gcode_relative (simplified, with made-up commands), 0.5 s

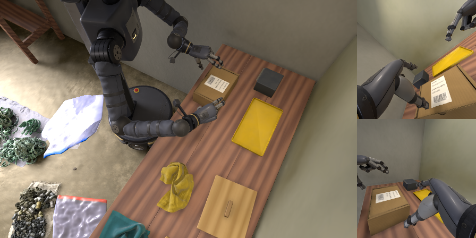R 535 -291 971, 15 70 -70, 85 28 45, 96, tips 15 -12 123, 24 106 124, 6 106 125, -10 41 66, -22 39 59. L 516 -75 990, 59 -5 -81, -78 25 -58, 96, tips 15 13 123, 24 -102 126, 6 -106 126, -9 -40 66, -21 -39 60. Base. Camera 504 -862 1915, -10 45 -89, 99 16 -3

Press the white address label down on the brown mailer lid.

T2 G91 G1 X-12.8 Y5.8 Z18.6 A-1.4 B-9.2 C2.7 S96.0
